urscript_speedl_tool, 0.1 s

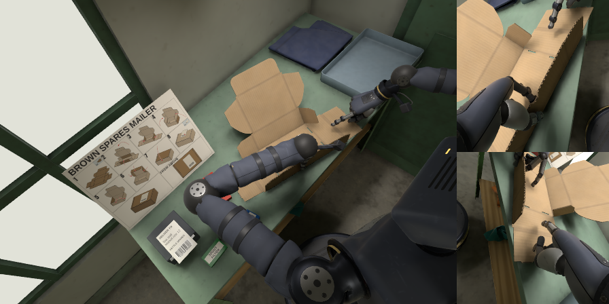R 367 894 618, 7 100 1, -100 7 -3, 0, tips 26 84 87, 27 143 97, 5 40 64, -10 38 59, -21 38 54. L 130 877 445, 1 97 -24, 1 -24 -97, 35, tips 19 -35 125, 23 -53 124, 1 -117 127, -9 -33 108, -20 -39 94. Camera 1712, -12 86 50, 99 14 0

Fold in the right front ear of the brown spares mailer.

speedl(in_tool([0.124, -0.153, 0.018, 0.04, 0.02, 0.15]), a=5) # right
rq_move(255) # right
set_thumb([0.000, 0.000, 0.000]) # right
set_index([0.000, 0.000, 0.000]) # right
set_middle([0.000, 0.000, 0.000]) # right
set_ring([0.000, 0.000, 0.000]) # right
set_little([0.000, 0.000, 0.000]) # right
speedl(in_tool([0.000, 0.000, 0.000, 0.00, 0.00, 0.00]), a=5) # left
rq_move(201) # left
set_thumb([0.000, 0.000, 0.000]) # left
set_index([0.000, 0.000, 0.000]) # left
set_middle([0.000, 0.000, 0.000]) # left
set_ring([0.000, 0.000, 0.000]) # left
set_little([0.000, 0.000, 0.000]) # left
